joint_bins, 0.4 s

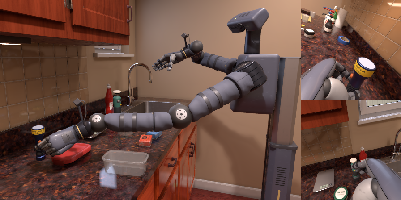R joints 104 32 -77 127 -129 91 -44, 503 -2 1266, 42 60 -68, 86 -49 11, 96, tips 15 -12 123, 21 106 124, 4 106 125, -13 107 122, -28 104 102. L joints 56 31 -11 33 -16 -30 118, 785 607 1003, 88 0 -48, 0 -100 -1, 13, tips 18 -27 124, 15 -66 125, 7 -44 64, -10 -41 57, -21 -41 52. Torso joints 747. Camera 151 1235 1329, 31 -93 -19, -95 -32 0

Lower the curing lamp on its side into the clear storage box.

128 128 128 128 128 128 128 255 128 128 128 128 128 128 128 128 128 128 128 128 128 128 128 103 159 110 185 168 119 85 0 127 129 128 128 128 128 128 127 127 127 127 127 128 127 127 128
